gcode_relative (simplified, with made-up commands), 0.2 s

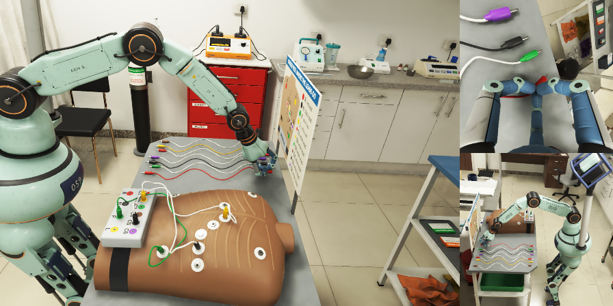R 724 99 20, 49 8 -87, 57 -78 25, 3, tips 0 -10 132, 8 5 129, -8 6 132. Base. Camera 538 -828 631, 5 86 -50, 100 -2 6

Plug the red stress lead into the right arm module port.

G91 G1 X-0.3 Y-0.5 Z10.5 A0.0 B0.0 C0.0 S0.0
M100 (thumb) 0.0 2.8 -1.6
M100 (index) -1.7 -1.3 -1.2
M100 (middle) 1.3 -0.1 -1.0
